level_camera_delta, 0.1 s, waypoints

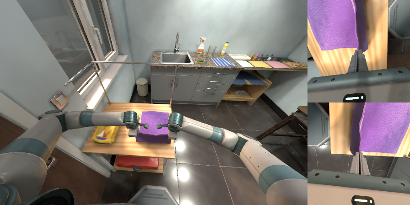R 116 696 364, 2 98 22, 7 -22 97, 3. L -121 696 380, 1 97 23, -7 23 -97, 3. Base. Head 4 45. Camera 1628, 0 71 70, 100 0 0

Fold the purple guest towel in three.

R505513556479500502497 L505513556478500501499 B500500500 E500504
